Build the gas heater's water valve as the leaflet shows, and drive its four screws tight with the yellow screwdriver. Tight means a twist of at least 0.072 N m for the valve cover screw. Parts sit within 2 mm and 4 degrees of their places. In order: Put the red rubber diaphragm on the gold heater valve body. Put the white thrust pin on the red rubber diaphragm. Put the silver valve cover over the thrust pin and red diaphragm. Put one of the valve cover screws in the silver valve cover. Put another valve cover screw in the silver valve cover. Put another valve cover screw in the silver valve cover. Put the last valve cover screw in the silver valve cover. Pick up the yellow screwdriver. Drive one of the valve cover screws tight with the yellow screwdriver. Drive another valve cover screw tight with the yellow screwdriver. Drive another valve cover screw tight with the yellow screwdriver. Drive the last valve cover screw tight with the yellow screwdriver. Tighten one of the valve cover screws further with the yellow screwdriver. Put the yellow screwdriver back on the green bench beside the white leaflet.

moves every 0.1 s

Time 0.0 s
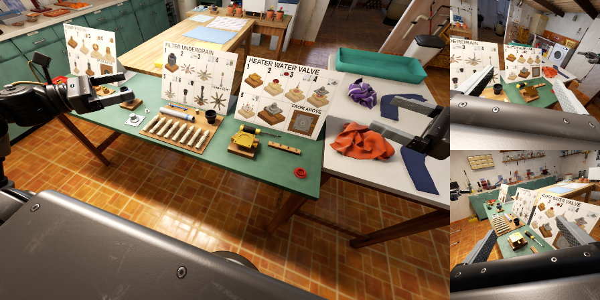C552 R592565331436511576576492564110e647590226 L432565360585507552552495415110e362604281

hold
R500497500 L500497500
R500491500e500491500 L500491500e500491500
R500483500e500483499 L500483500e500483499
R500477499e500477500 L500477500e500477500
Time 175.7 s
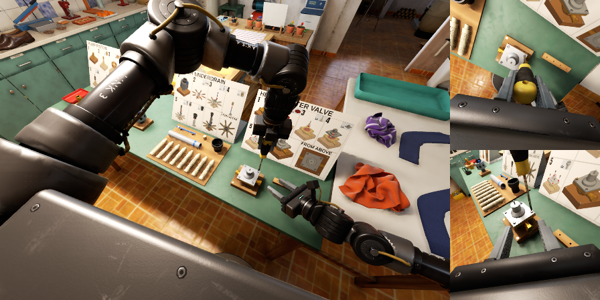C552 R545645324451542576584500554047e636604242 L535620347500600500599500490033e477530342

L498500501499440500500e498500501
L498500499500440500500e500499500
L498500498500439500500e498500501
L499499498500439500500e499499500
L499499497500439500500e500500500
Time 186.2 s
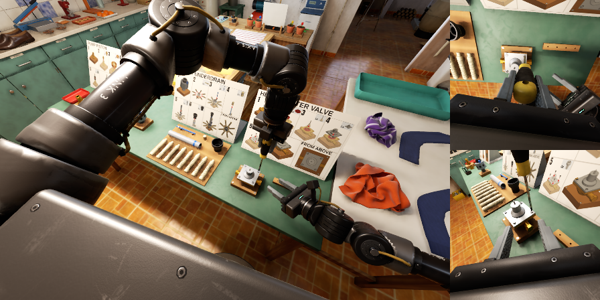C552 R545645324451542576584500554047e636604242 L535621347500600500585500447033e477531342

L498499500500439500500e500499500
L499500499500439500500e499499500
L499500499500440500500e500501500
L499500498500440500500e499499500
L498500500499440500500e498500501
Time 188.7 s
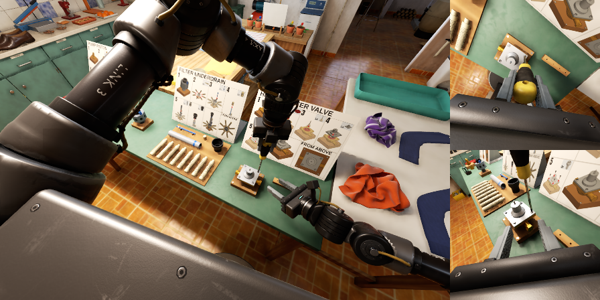C552 R545645324451542576584500554047e636604242 L535622347500600501597500476033e482520337

L502502501499556500500
L500502499500556499500e499499500
L501502499500556499500e498502502
L500502499500557499500e498502502
L501502498500557500500e499501501
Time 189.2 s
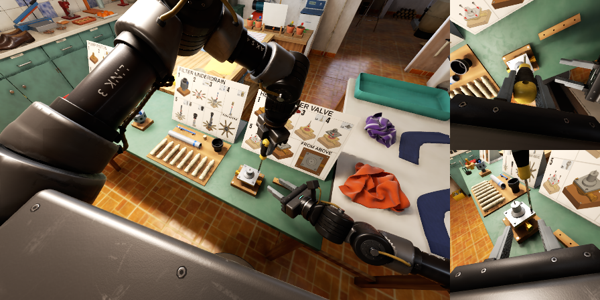C552 R545645324451542576584500554047e636604242 L536622347500600500539500408033e483520337

L501502498500552500500e499502501
L501502500499534500500
L499502501499514499500
L499502500
hold
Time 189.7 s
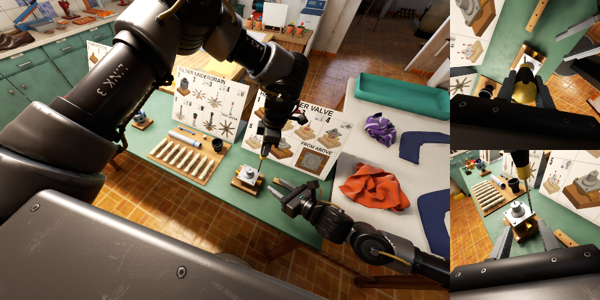C552 R545645324451542576584500554047e636604242 L536622346500600500480500402033e482519337

L501502500500501500500
L501502499500505500500
L501503499500511500500
L499503501499517499500
L499503500499520499500e497505504
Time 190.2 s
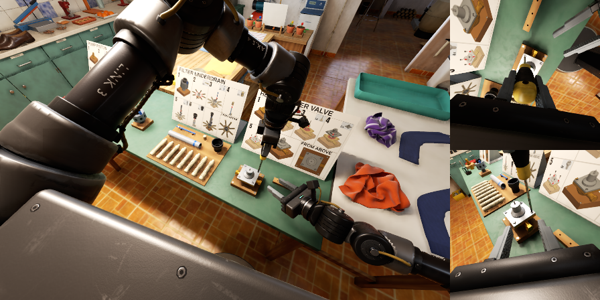C552 R545645324451542576584500554047e636604242 L536622346500600500465500406033e483519336

L501503499500521500500
L501503499500522500500
L501503500499522500500e499502501
L499503499500522499500e496506505
L499503499500522499500
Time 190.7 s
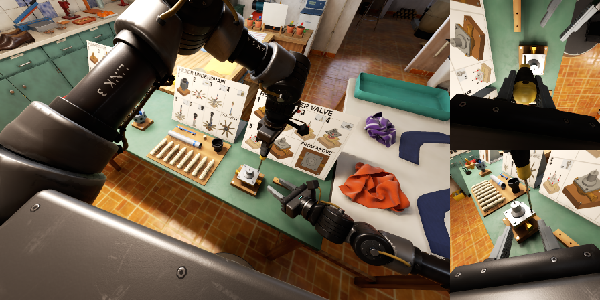C552 R545645324451542576584500554047e636604242 L536622346500600501432500426033e483519337

L499503500499523499500
L500503500499523500500e500501500
L500503499500521500500e498505503
L500503499500516500500
L500503500499512500500
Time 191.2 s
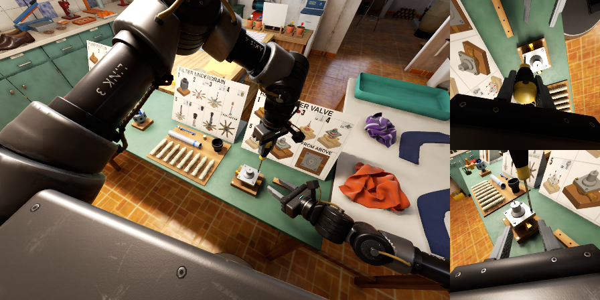C552 R545645324451542576584500554047e636604242 L535622345500600501411500455033e482519337

L500500500500499500500
hold
L500500500500497500500
hold
hold
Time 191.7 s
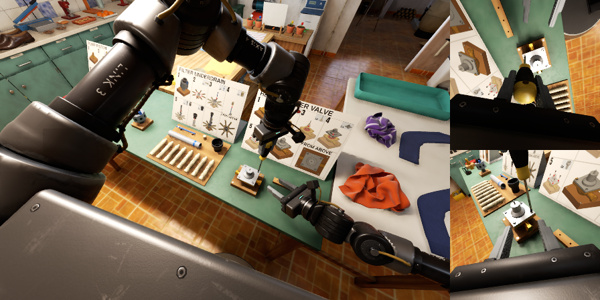C552 R545645324451542576584500554047e636604242 L535622345500600501411500453033e482519336

L500493500500502500500
L500487500500501500500
L500489502499490500500
L498496500499477499500
L497500499499461499500
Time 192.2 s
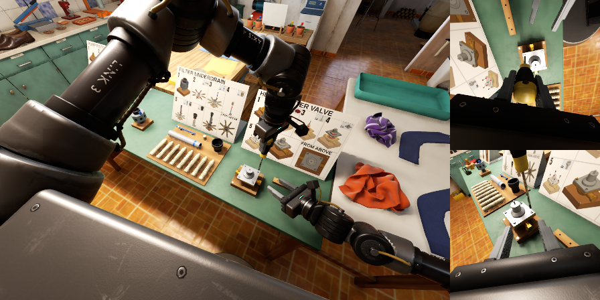C552 R545645324451542576584500554047e635604242 L535618345500600500424500435033e480518337

L498500497500449500500
L497500495500445500500
L497500492500444500500
L495500491500443500500
L494500490500443500500e494510506
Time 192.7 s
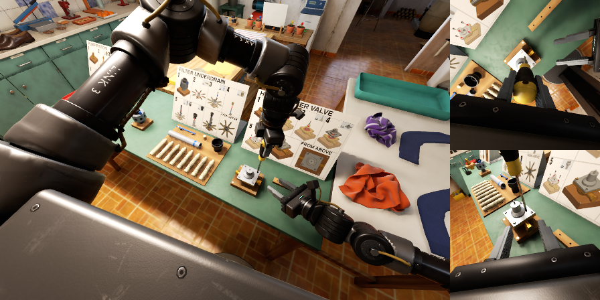C552 R545645324451542576584500554047e636604242 L533619342500600500517500401033e476525341

L493501491499443500500e493509506
L493500491499443500500e493507505
L494501490499443501500e494502503
L494501489500443501500e496502502
L493500489500444501500e496498501
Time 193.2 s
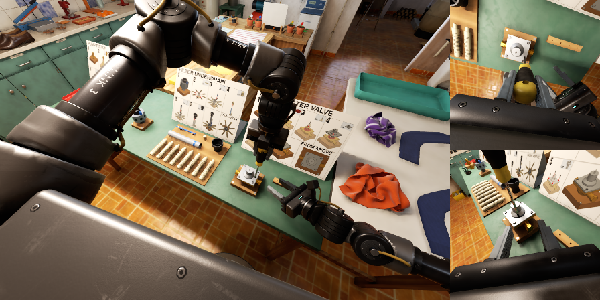C552 R545645324451542576584500554047e636604242 L530619337500600500594500465033e473528344

L492501489500443500500e495500502
L494501492500443500500e496501502
L495501493500444500500e499499500
L496500496499443500500e498501501
L498500498499445500500e499499500
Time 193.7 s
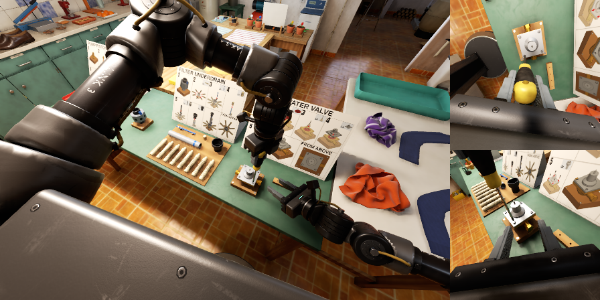C552 R545645324451542576584500554047e636604242 L527620333500600500577500564033e471528345

L499501497500454500500e501498499
L500500499500467501500
L500499499500483500500
L500500500500494500500
L499500500500499500500
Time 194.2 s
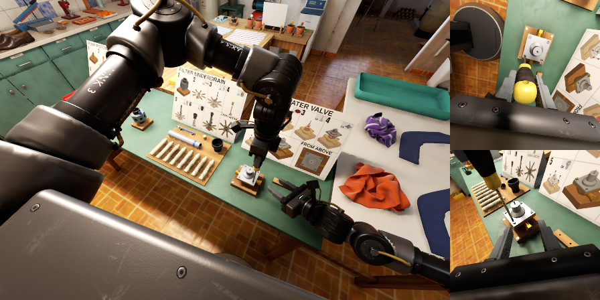C552 R545645324451542576584500554047e636604242 L527620333500600500545500589033e471528344

hold
L500500500
hold
L500502500
L500504500
L500505500500504500500
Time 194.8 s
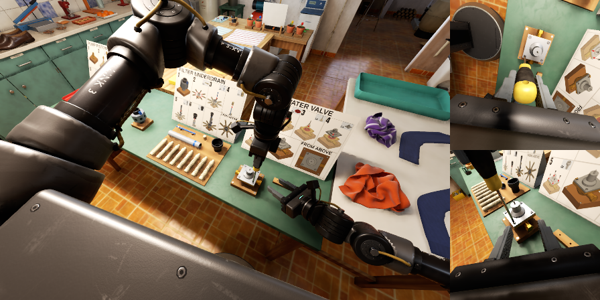C552 R545645324451542576584500554047e636604242 L527621333500600500545500589033e471529345

L500503501500523500500
L500503501500543500500e502492497
L501502501500553500500
L501502499501556500500
L501502499501557500500e506489494
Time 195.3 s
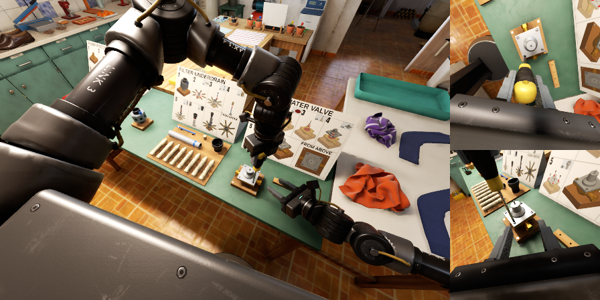C552 R545645324451542576584500554047e636604242 L527621333500600500588500547033e473525343

L501502500500557500500
L501502500500556500500
L501502500500555500500e505490494
L501502500500556500500
L500502500500556500500
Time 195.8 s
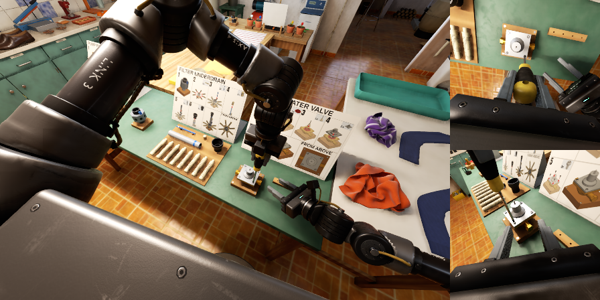C552 R545645324451542576584500554047e636604242 L528621333500600500585500448033e475519340

L500502500500556500500e506489493
L500502500500555500500
L500502498501556500500
L500502498501557500500
L500502500500556500500
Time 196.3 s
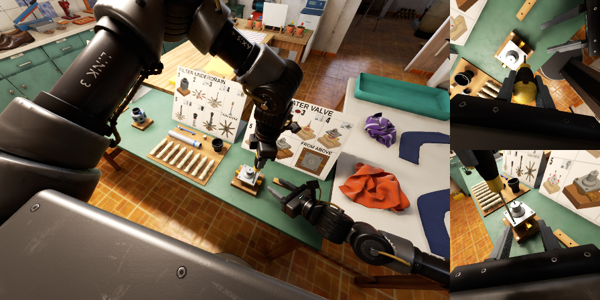C552 R545645324451542576584500554047e636604242 L528621333500600500499500400033e478513336

L499502500500556500500e503497497
L499502498501555500500
L499502499501556500500e501501500
L499502500500556500500
L498502500500552500500
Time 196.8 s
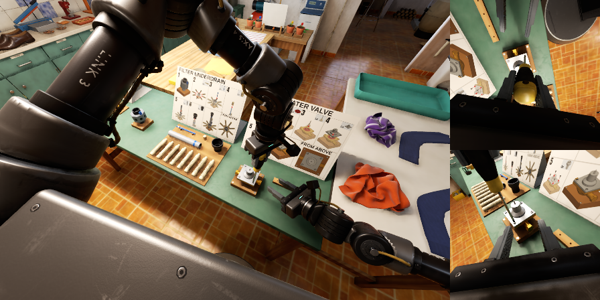C552 R545645324451542576584500554047e636604242 L528621332500600500409500458033e479512335

L499502501500534500500
hold
hold
L500502500
L500501500
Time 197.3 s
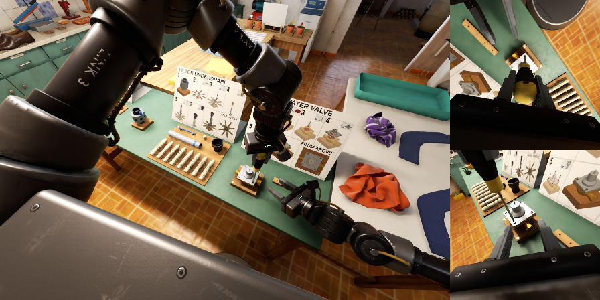C552 R545645324451542576584500554047e636604242 L528621332500600500401500486033e479510334

L500498501500496500500
L500494501500489500500
L500495501500470500500
L500497500500451500500
L500499500500441500500
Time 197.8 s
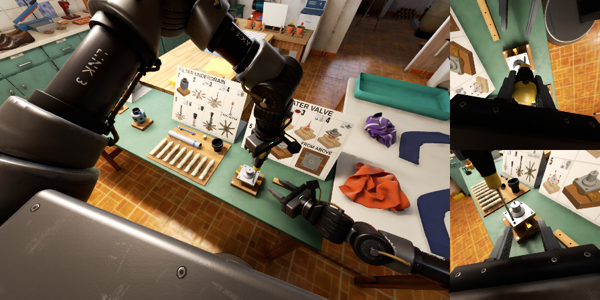C552 R545645324451542576584500554047e636604242 L528620333500600500422500437033e477512336

L501500501500440500500
L500500501500440500500e497511506
L500500500500440500500
L500500500500440500500
L501500501500440501500
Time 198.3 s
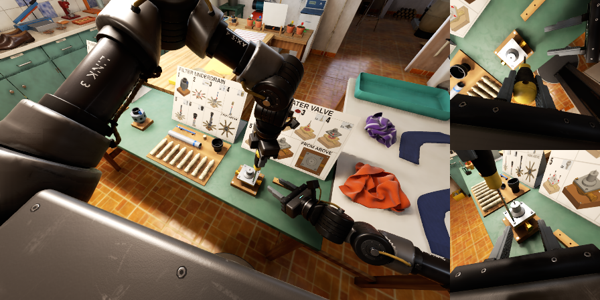C552 R545645324451542576584500554047e636604242 L528620333500600500522500402033e474518340

L500500501500440501500e497511506
L499500501500440500500
L499500501500440500500
L498500500500439500500e496510505
L498500500500439500500
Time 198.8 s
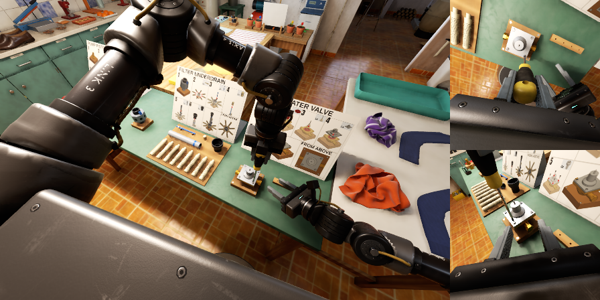C552 R545645324451542576584500554047e636604242 L528620333500600500597500478033e473525343

L498500499500439500500
L499500499500440500500e498509503
L498500498500439500500e499499500
L499499499500440500500
L499499500499440500500e500500500
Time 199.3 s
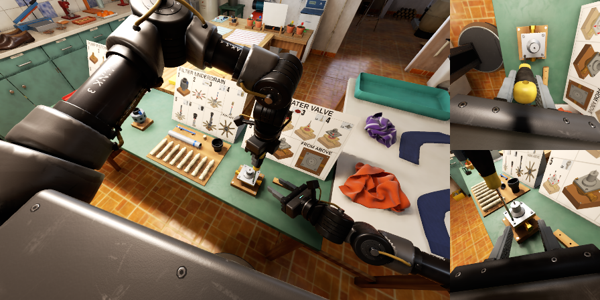C552 R545645324451542576584500554047e636604242 L527620333500600500563500578033e471528345

L499500500499440500500e500497499
L500500498500441500500
L500500498500453500500
L500502499500468500500
L500504500
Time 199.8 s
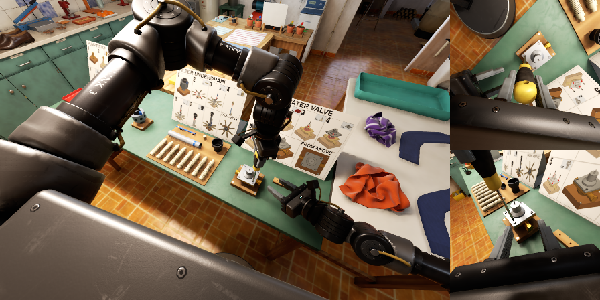C552 R545645324451542576584500554047e636604242 L527620333500600500485500599033e471530345

L500506499500503500500
L500503500500527500500
L500502501500547500500
L500502501500556500500
L500502501500558500500
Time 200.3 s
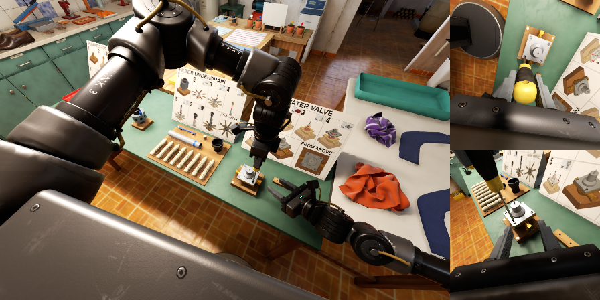C552 R545645324451542576584500554047e636604242 L527621333500600500550500587033e472529345

L500502501500558500500
L501502501500559500500e504488495
L501502501500559500500
L501502501500558500500
L501502500500558500500
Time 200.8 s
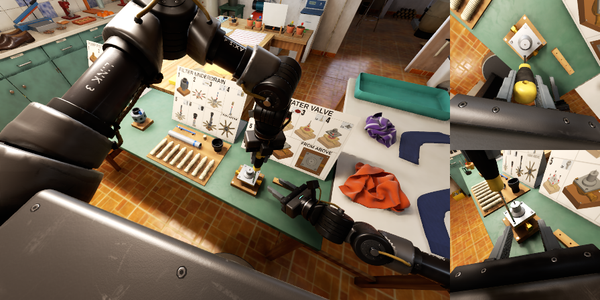C552 R545645324451542576584500554047e636604242 L528621334500600499600500498033e473523343

L501502499501558500500e506488493
L501502498501559500500
L501502500500559500500
L500502500500559500500
L500502499500559500500e507488492
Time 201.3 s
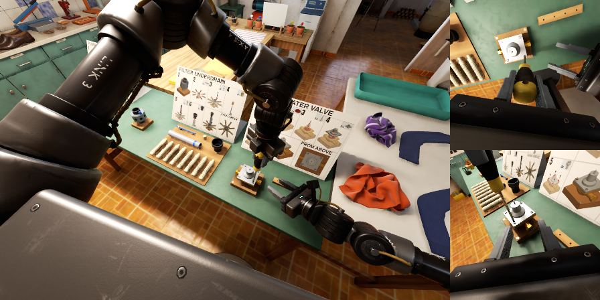C552 R545644324451542576584500554047e636604242 L528621333500600499556499417033e476518339

L500502498501559500500
L500502498501559500500
L500502500500559500500
L499502500500559500500e503496496
L499502500500559500500
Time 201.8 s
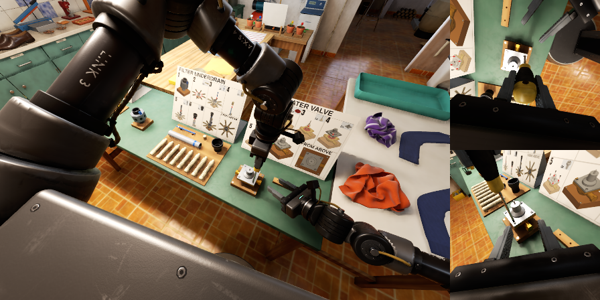C552 R545645324451542576584500554047e636604242 L528621333500600500444500417033e478512335

L499502498501558500500e503497497
L499502499501558500500e500503502
L499502500500555500500
L499502502499535500500
L499502500500513500500
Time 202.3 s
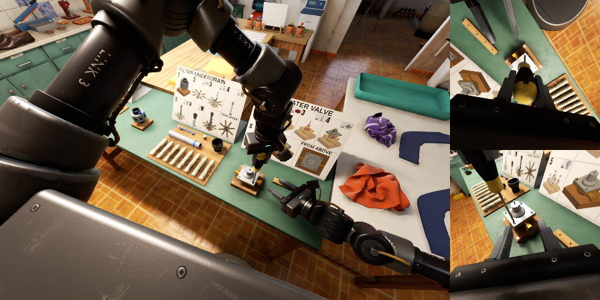C552 R545645324451542576584500554047e636604242 L528621332500600499401500486033e479511335

hold
L500502500
L500501501
L500498500500496500500
L500494501500489500500
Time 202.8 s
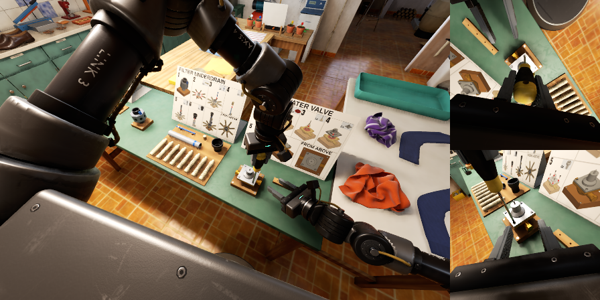C552 R545645324451542576584500554047e636604242 L528621332500600500402500483033e479511334

L500494501500470500500
L500497500500451500500
L501500500500441500500
L501500501500440500500
L501500501500440500500
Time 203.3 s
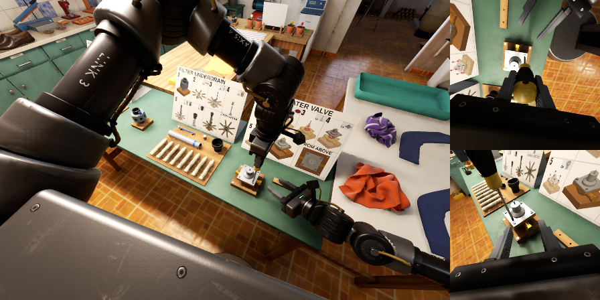C552 R545645324451542576584500554047e636604242 L528620333500600500456500410033e476516338

L500500501500439500500
L499500501500439500500
L499500501500440500500e497510505
L499500501500440500500
L499500501500440500500
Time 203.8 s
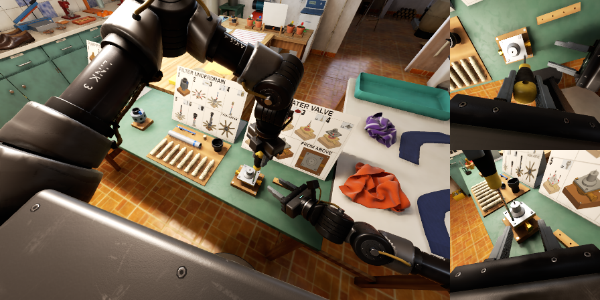C552 R545645324451542576584500554047e636604242 L528620333500600500562500421033e473522342

L499500500500439500500
L498500500500439500500
L500500500500439501500e498510504
L499500501499440501500e501505501
L498500499500440500500e501498499
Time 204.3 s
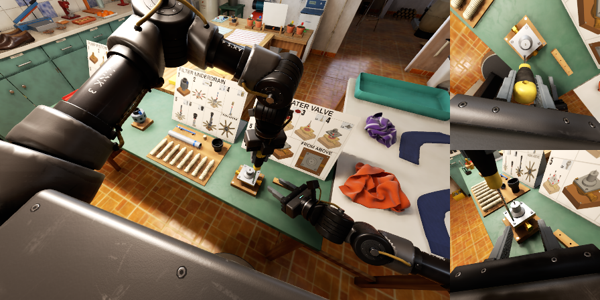C552 R545645324451542576584500554047e636604242 L527620334500600500598500521033e472528344

L498499499500440500500
L499499498500439500500e499499500
L499500498500439500500e501498499
L499500498500439500500e500501500
L500500500499442500500e500500500
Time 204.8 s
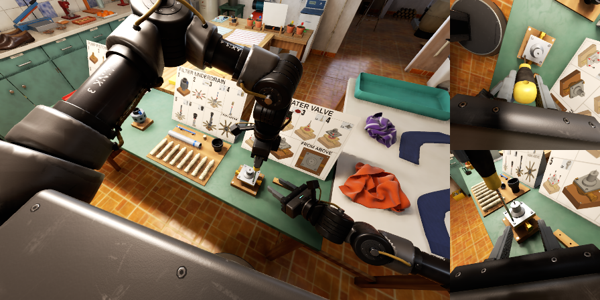C552 R545645324451542576584500554047e636604242 L527620333500600500523500597033e471528344

L500501500499454500500
L500501499500468500500e501501500
L499504499
L500505500500503500500
L500504500500526500500
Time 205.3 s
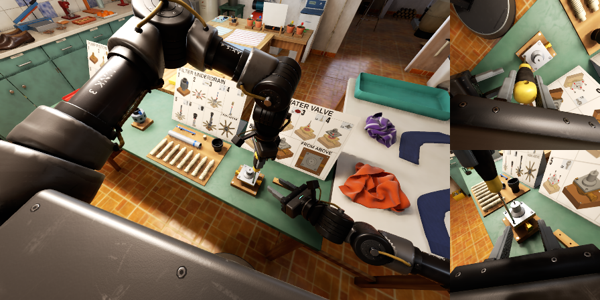C552 R545645324451542576584500554047e636604242 L527621333500600500493500600033e472529345

L500502501500546500500
L500502501500556500500
L501502501500559500500
L501502501500559500500
L501502501500559500500
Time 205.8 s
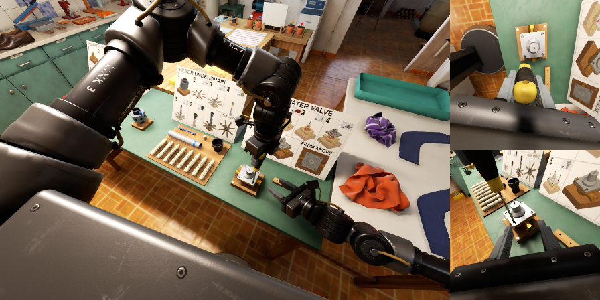C552 R545645324451542576584500554047e636604242 L527621333500600499581500558033e473525343

L501502501500559500500
L500502501500559499500e504488494
L500502499501558499500
L501502498501559500500
L501502499501559500500
